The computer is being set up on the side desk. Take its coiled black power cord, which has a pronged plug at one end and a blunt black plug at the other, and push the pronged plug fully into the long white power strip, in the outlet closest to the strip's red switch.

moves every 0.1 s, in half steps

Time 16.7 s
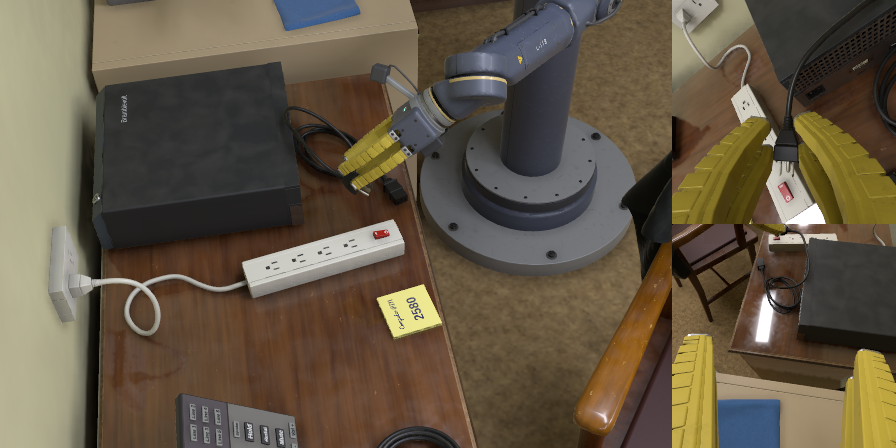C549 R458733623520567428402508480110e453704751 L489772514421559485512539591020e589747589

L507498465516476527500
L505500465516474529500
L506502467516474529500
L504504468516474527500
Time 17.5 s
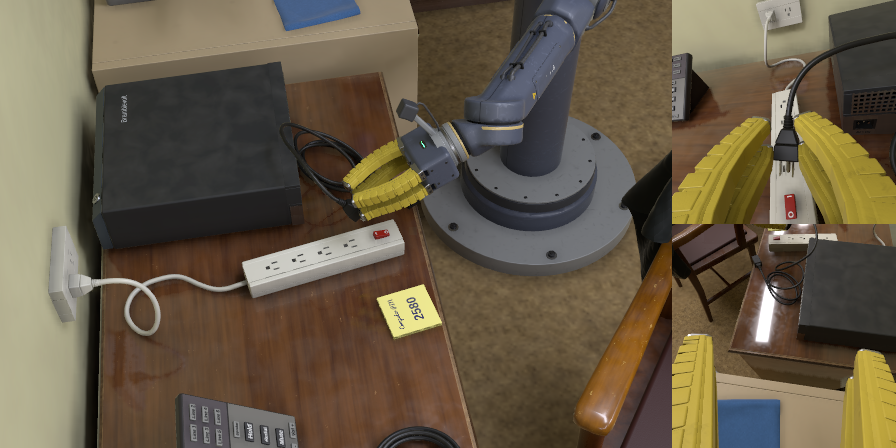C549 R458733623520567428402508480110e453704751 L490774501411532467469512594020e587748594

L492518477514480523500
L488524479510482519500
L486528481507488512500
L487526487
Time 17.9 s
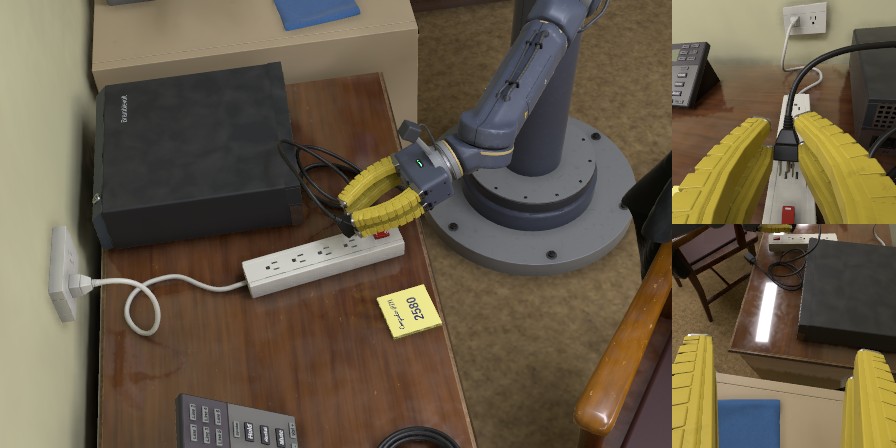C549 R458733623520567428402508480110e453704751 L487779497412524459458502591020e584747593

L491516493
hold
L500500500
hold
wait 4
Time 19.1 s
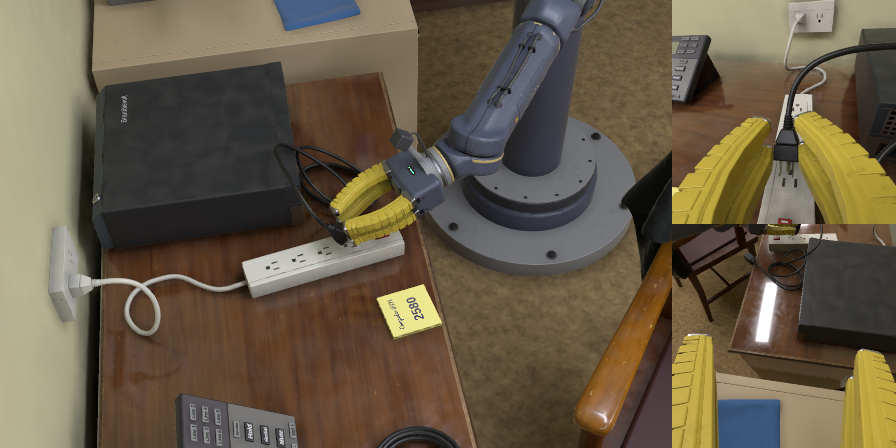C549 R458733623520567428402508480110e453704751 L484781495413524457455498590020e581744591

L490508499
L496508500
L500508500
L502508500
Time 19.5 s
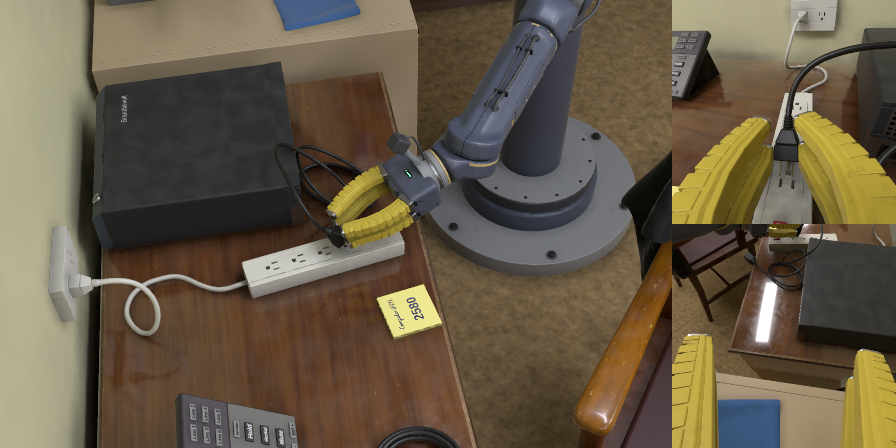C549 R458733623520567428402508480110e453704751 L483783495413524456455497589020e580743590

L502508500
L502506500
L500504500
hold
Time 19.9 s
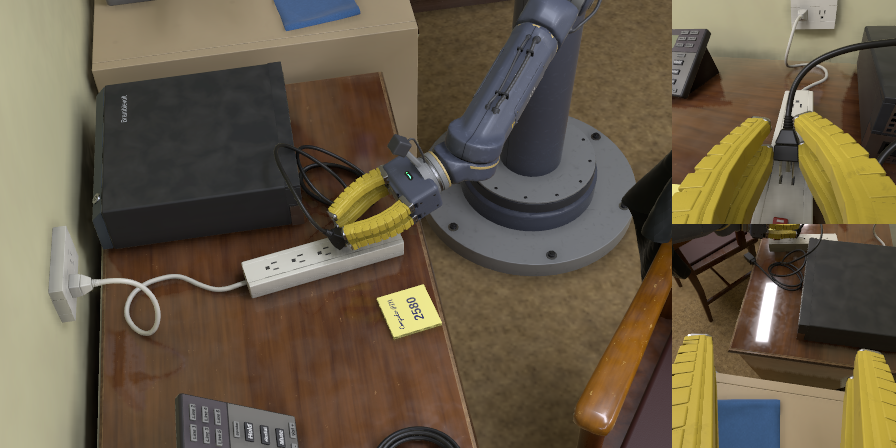C549 R458733623520567428402508480110e453704751 L484784495413524456455497589020e580743590

hold
L502504500
L504506500
L506506502
L510508503
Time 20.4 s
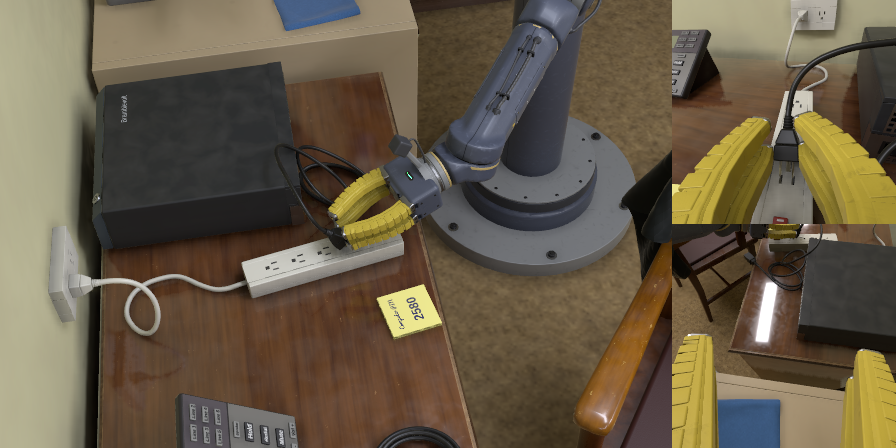C549 R458733623520567428402508480110e453704751 L484784495413523457455497589020e580743590

L512508503
L512508503
L512508501
L512506503
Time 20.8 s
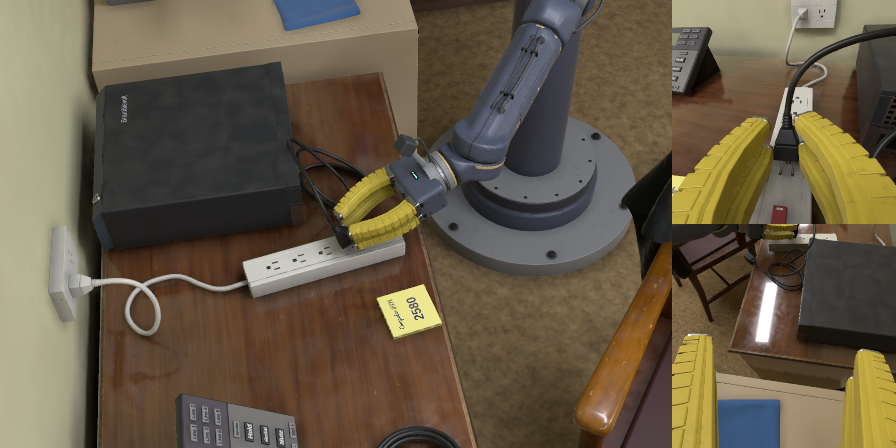C549 R458733623520567428402508480110e453704751 L486784496413523457455497589020e582745591

L510506501
L508506501
hold
hold
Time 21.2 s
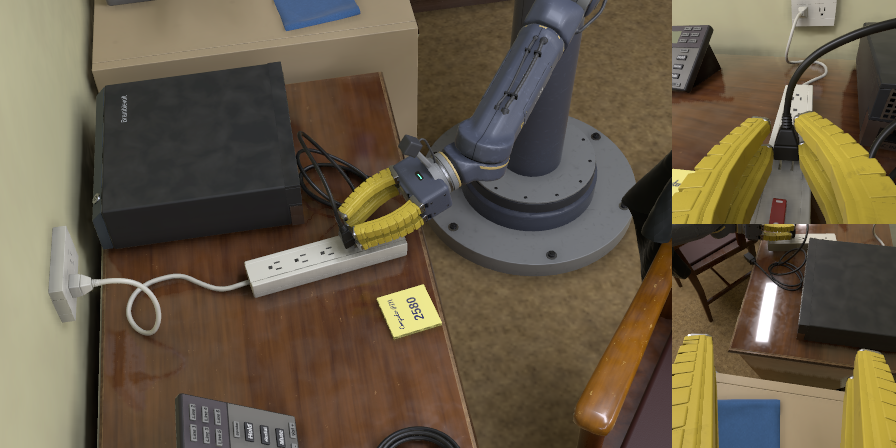C549 R458733623520567428402508480110e453704751 L488785496413523457455497589020e583745592

hold
L504504498502502500500
L506506498502504500500
L508508497504506500500
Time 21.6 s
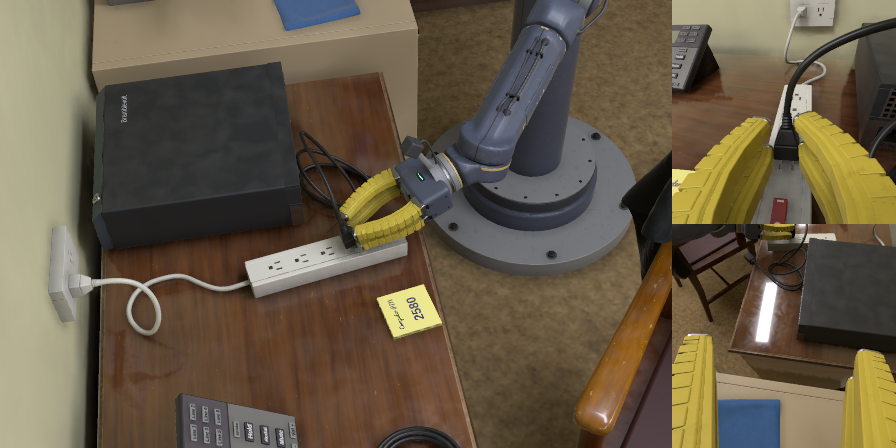C549 R458733623520567428402508480110e453704751 L488785496412523458456496590020e583745591

L508510499504504500500
L506512502
L506512504
hold
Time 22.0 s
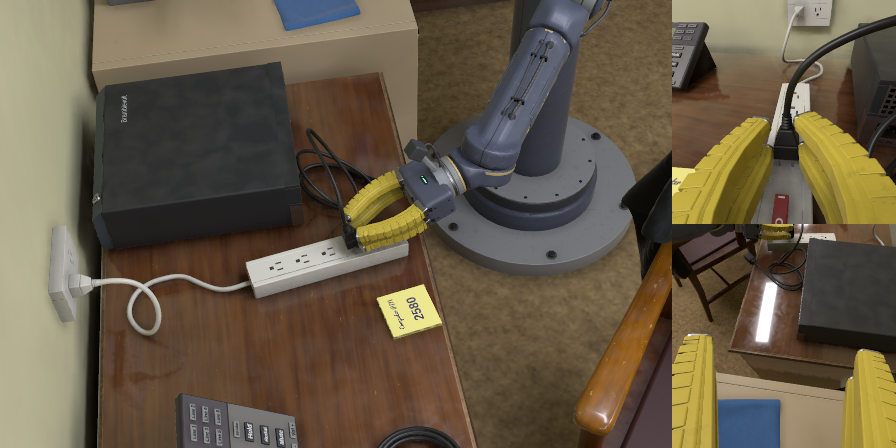C549 R458733623520567428402508480110e453704751 L489786496411523460458494590020e584745590

L504512502
hold
hold
hold
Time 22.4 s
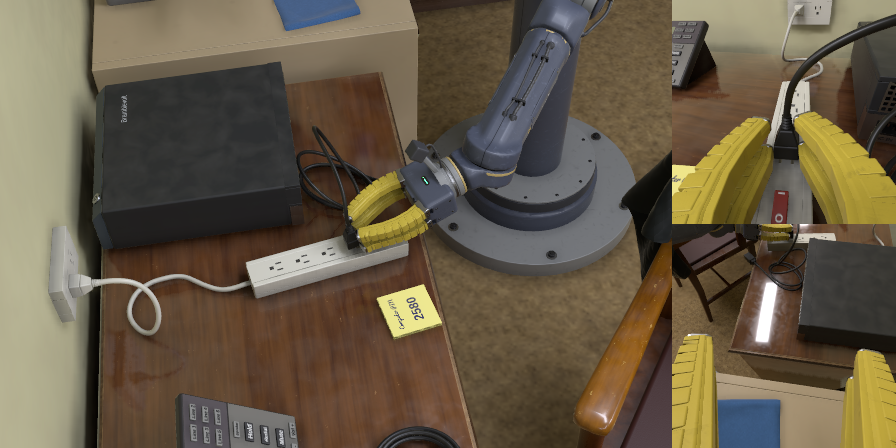C549 R458733623520567428402508480110e453704751 L489786496411523460458494591020e584745590

L504512500
L506518500
L506522500
L504526500500500498500
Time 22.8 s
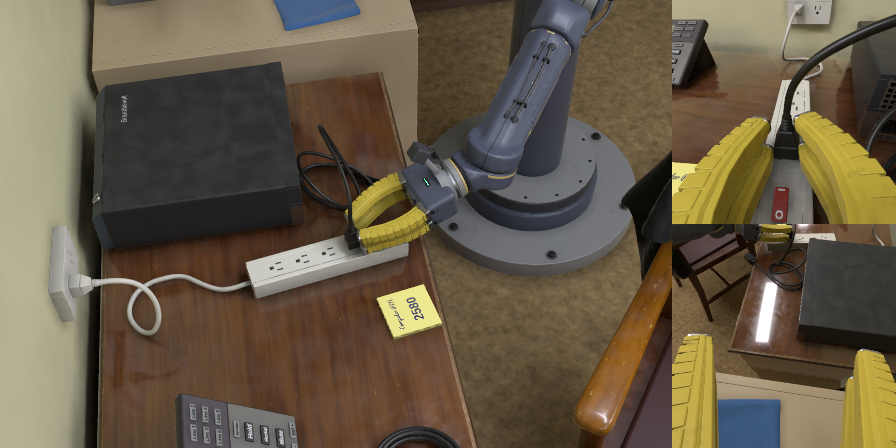C549 R458733623520567428402508480110e453704751 L490787496411523460458494591020e585745589

L504530500
L504532500
hold
hold
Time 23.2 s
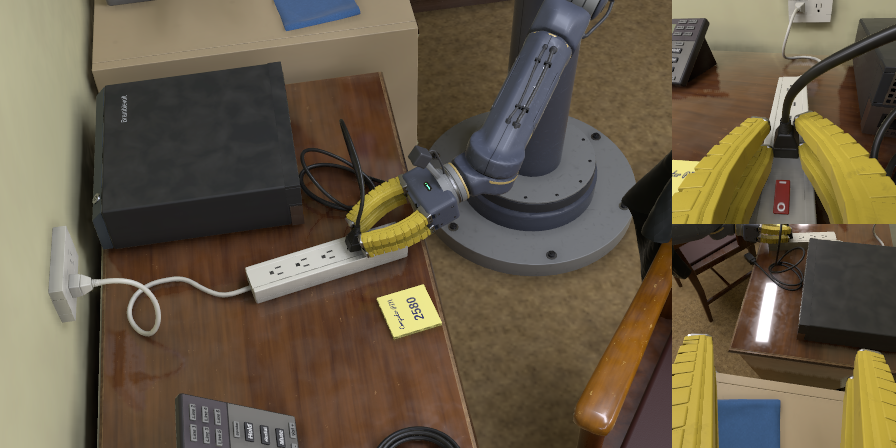C549 R458733623520567428402508480110e453704751 L490789496411522460458495591021e584744588

hold
L500524504
hold
hold
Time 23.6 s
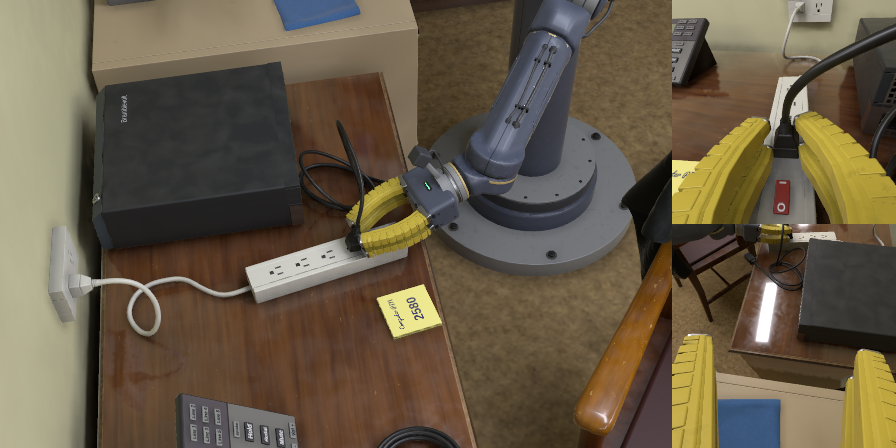C549 R458733623520567428402508480110e453704751 L490789496411523460458495591021e584744588

L500512502502500498513
L500502500
L500500500
hold
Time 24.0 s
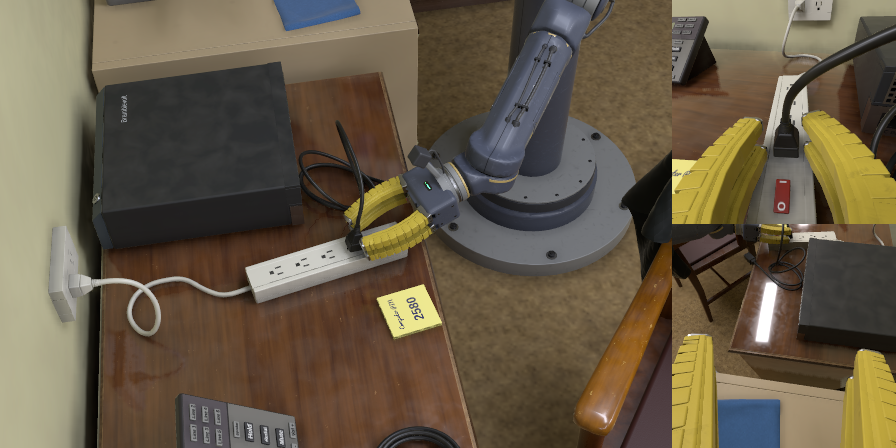C549 R458733623520567428402508480110e453704751 L490789496411524460458494591035e585745588

hold
hold
L494498498496506500500
L488494497492512501500
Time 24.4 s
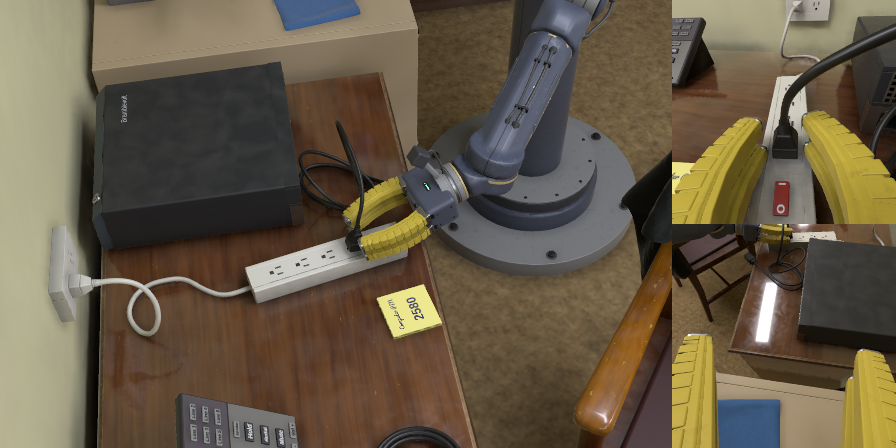C549 R458733623520567428402508480110e453704751 L489789496410523462460496592035e584744587

L486494495490514501500
L488496497492512501500
L492498499496508500500
L498498498498504500500
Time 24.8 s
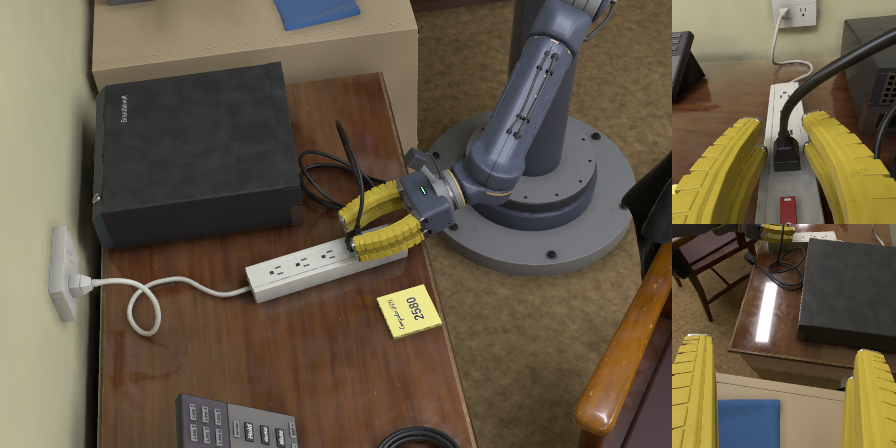C549 R458733623520567428402508480110e453704751 L487788495408521468467500594035e583740581

hold
hold
L500500500500500500479
hold
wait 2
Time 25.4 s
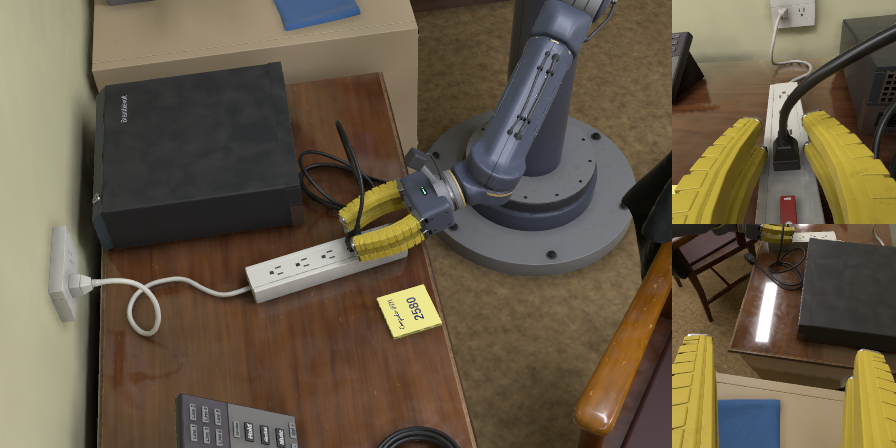C549 R458733623520567428402508480110e453704751 L487788495407521468467500595035e583740581

hold
hold
hold
hold
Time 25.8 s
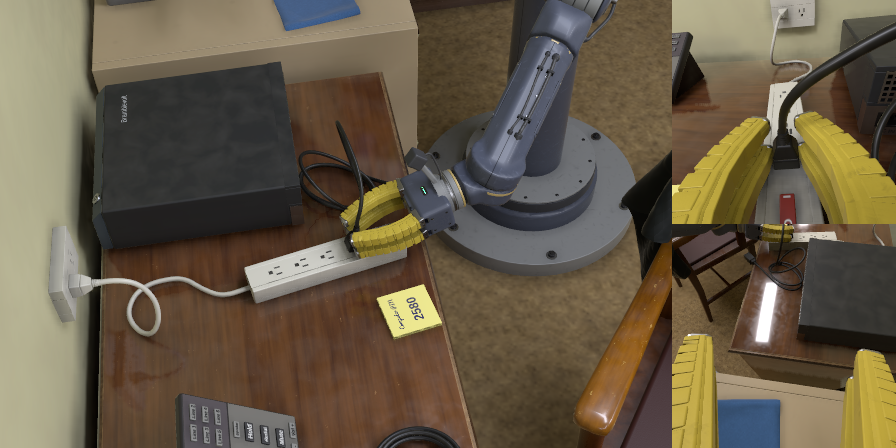C549 R458733623520567428402508480110e453704751 L487788495407521468467500595021e583740581

hold
hold
L498506498504500496490
L496512496507500489500
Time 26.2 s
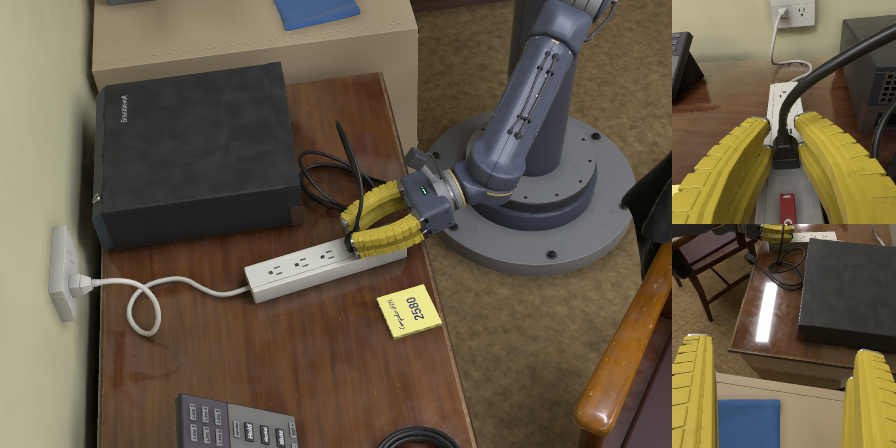C549 R458733623520567428402508480110e453704751 L487788495408521468467500595021e583740581

L496518496511500485500
L496524498511500483500
L498528498511498485500
L500532500509500489500
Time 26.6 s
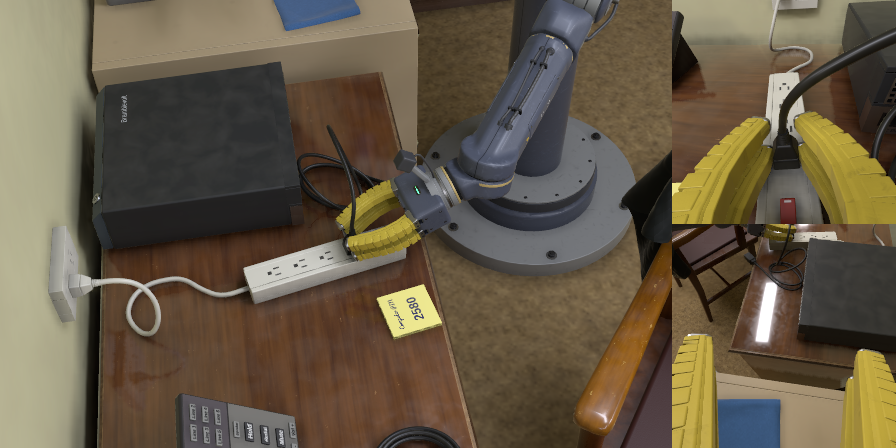C549 R458733623520567428402508480110e453704751 L486788494410532470467497594020e583739579

L502530502506500494500
hold
hold
L504532504
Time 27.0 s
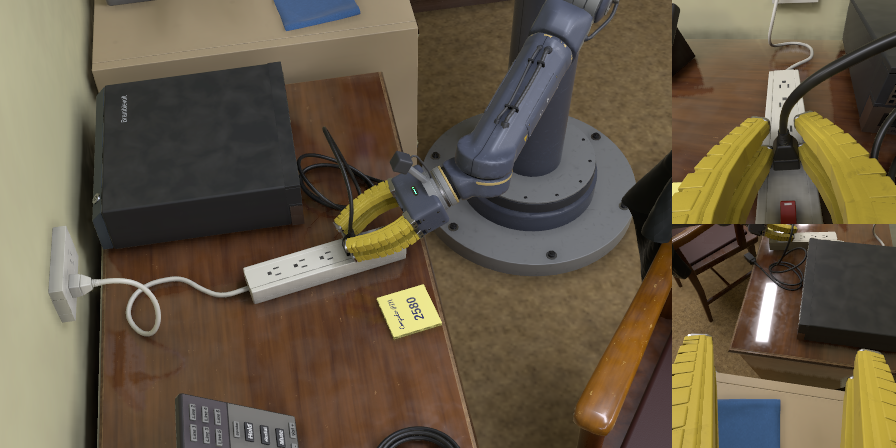C549 R458733623520567428402508480110e453704751 L486789494411534470467496594021e583738578

L504536506
hold
L504534506
L504526504502500498500
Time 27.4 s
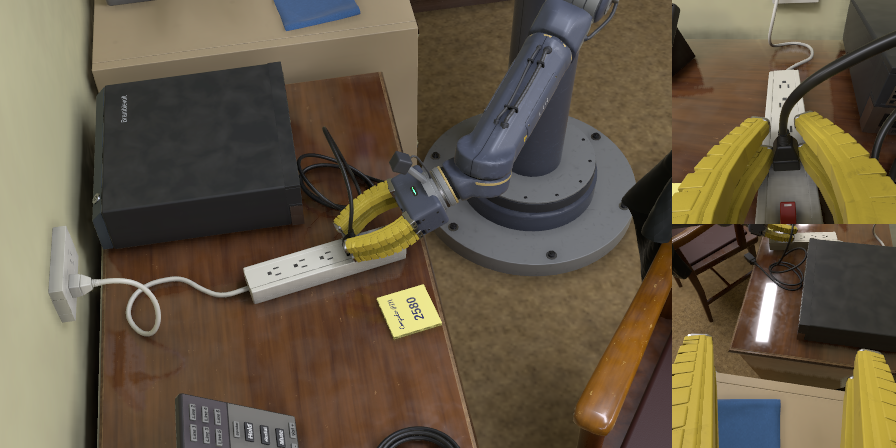C549 R458733623520567428402508480110e453704751 L485789494411534470467496594021e583738578

L504516504
L502510502500500500500
L500504500
L500500498
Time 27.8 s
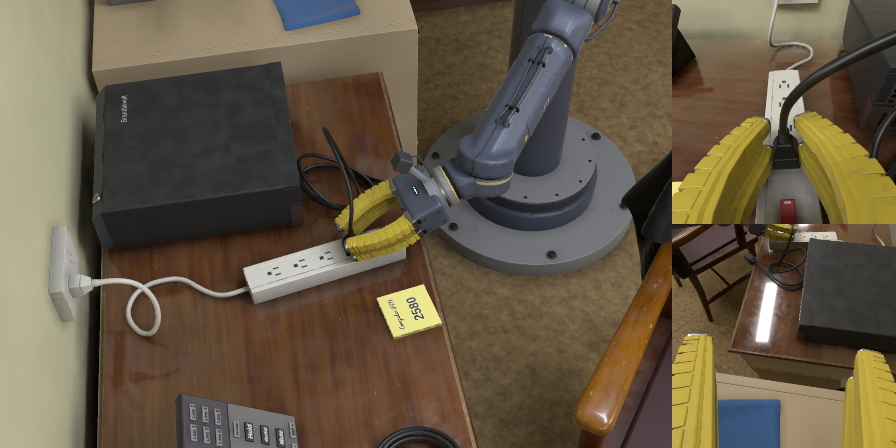C549 R458733623520567428402508480110e453704751 L486788494411534470467496594020e583739579

L498496498
L498500500
L498504500
hold
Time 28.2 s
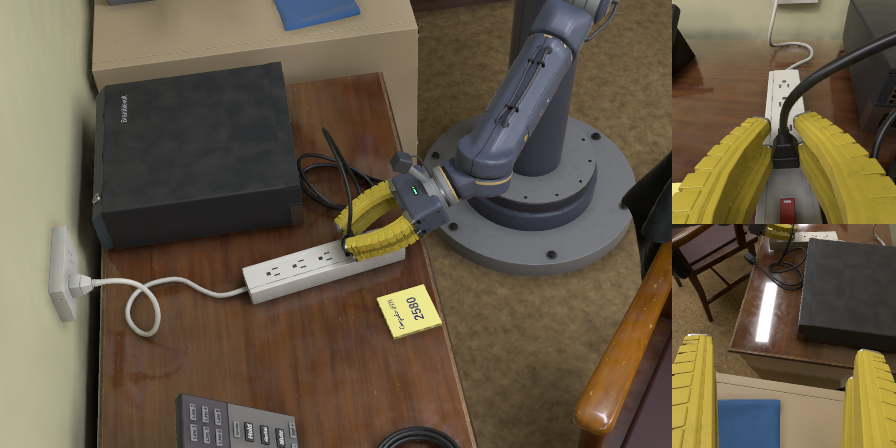C549 R458733623520567428402508480110e453704751 L486788494411534470467496594020e583739579

hold
L500500500
hold
hold
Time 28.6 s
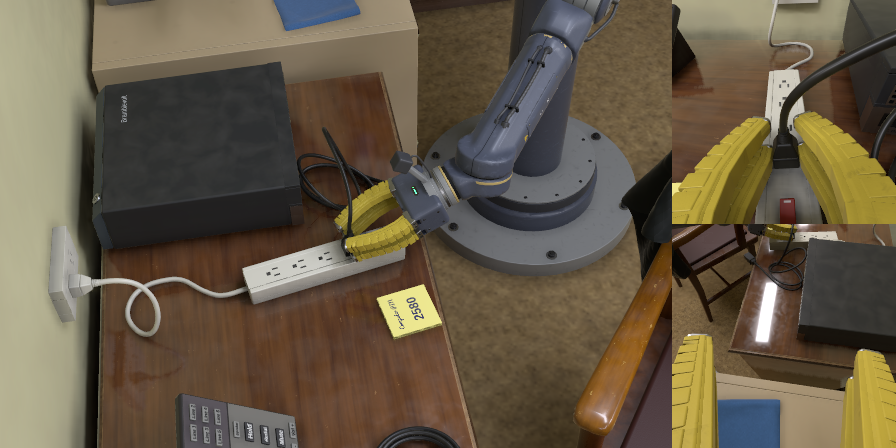C549 R458733623520567428402508480110e453704751 L486788494411534470467496594020e583739579

hold
L500500500500500500526
hold
hold
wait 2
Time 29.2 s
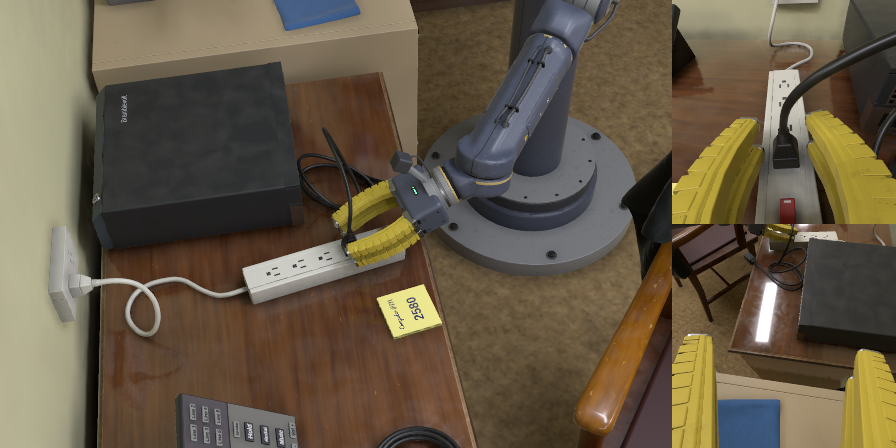C549 R458733623520567428402508480110e453704751 L486788494411534470467496594046e583739579

hold
hold
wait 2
L510496503
L527486508
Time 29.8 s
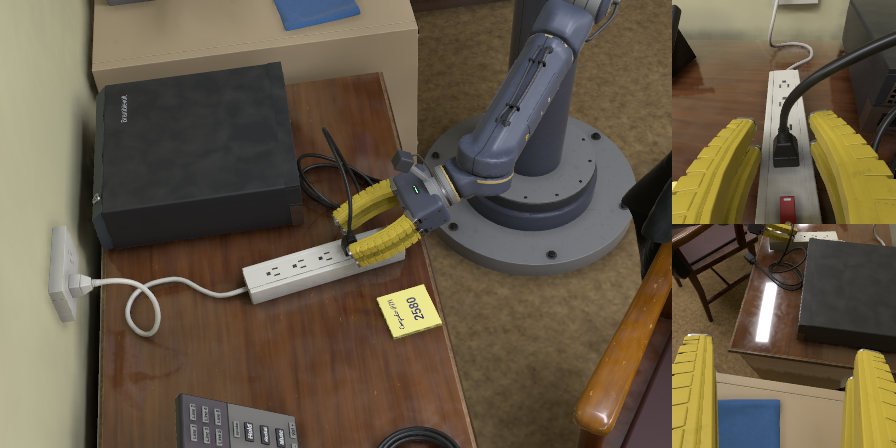C549 R458733623520567428402508480110e453704751 L487788494411534470467496594047e584739579

L545474515502500494500
L556464518505500488500
L558458520507502481500
L558456520508502477500
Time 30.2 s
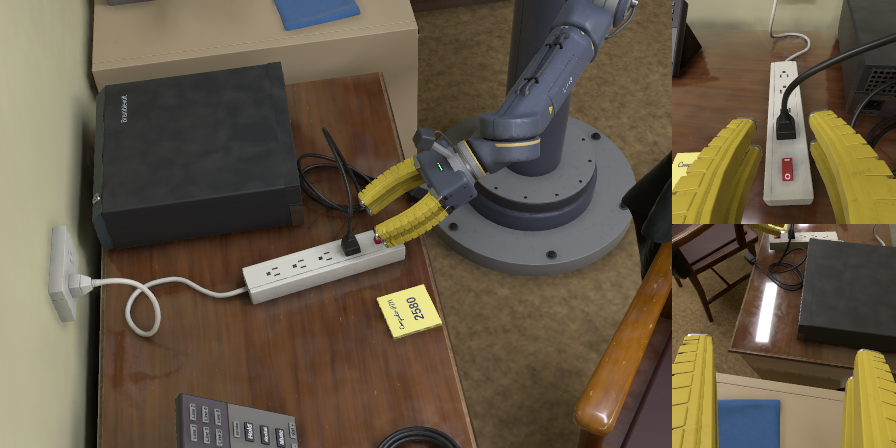C549 R458733623520567428402508480110e453704751 L498780498415544472467496594047e593748587

L549458516508500477500
L543464515506500479500
L531472510505500486500
L525482508
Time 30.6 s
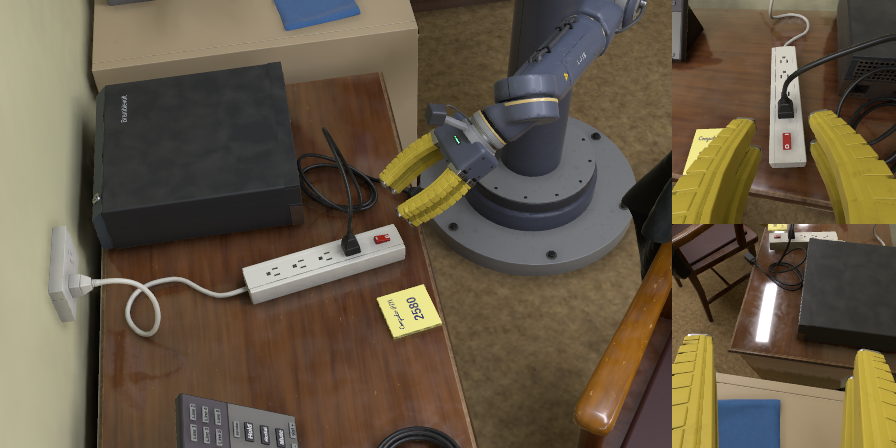C549 R458733623520567428402508480110e453704751 L506773500421555473466497594047e598751589

L512490505
L506496502
hold
hold
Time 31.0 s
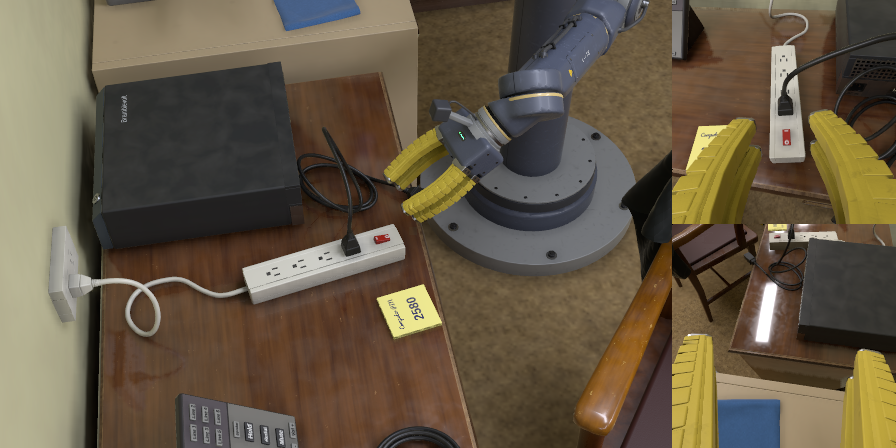C549 R458733623520567428402508480110e453704751 L507773501421555474466496594047e599751589

hold
hold
hold
hold
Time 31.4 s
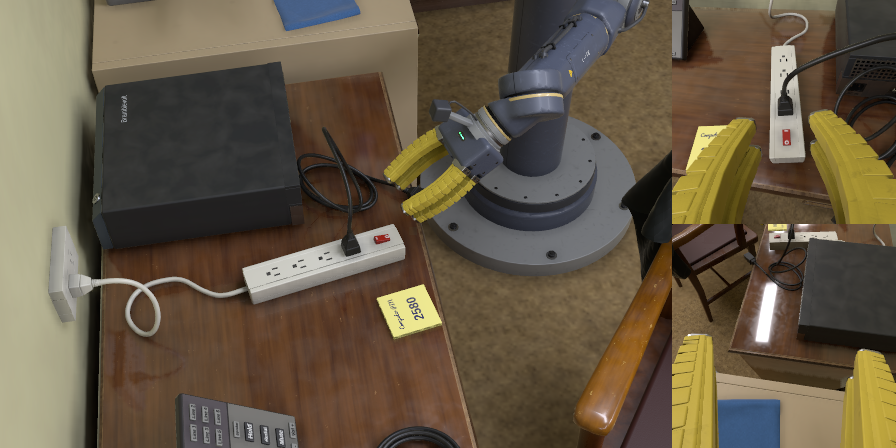C549 R458733623520567428402508480110e453704751 L507773501421555474466496594047e599751589

hold
hold
hold
hold
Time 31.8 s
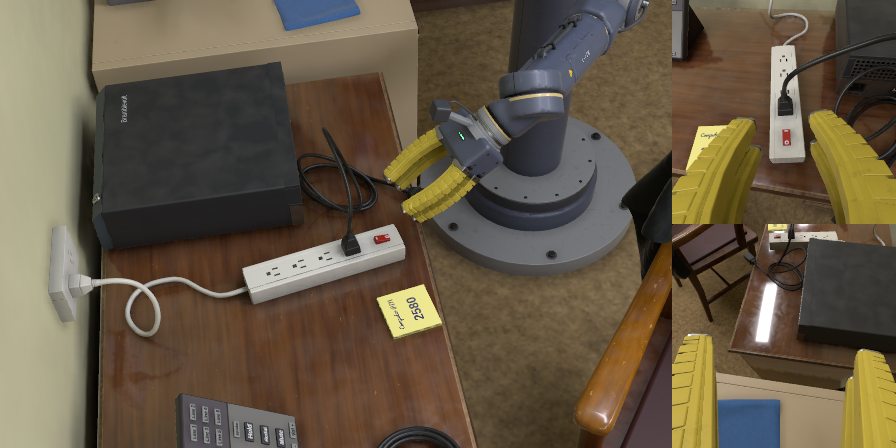C549 R458733623520567428402508480110e453704751 L507773501421555474466496594047e599751589

done
